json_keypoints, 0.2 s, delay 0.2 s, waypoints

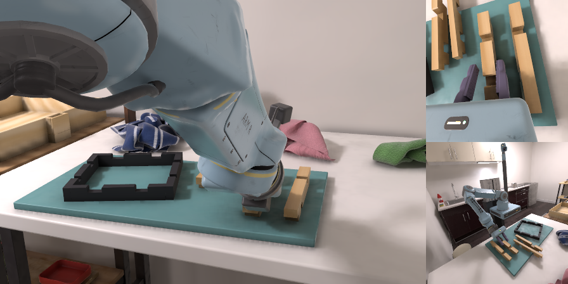R 512 -390 34, 82 4 -57, 5 -100 0, 34. Camera -95 -532 294, 90 33 -29, 34 -94 -3
{"arm": {"points": [413.2, -394.7, 101.4, 510.8, -363.5, 33.4, 513.3, -417.4, 33.7]}}

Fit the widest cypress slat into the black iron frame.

{"arm": {"points": [413.8, -395.0, 102.4, 511.7, -380.5, 33.7, 512.6, -400.5, 33.7]}}
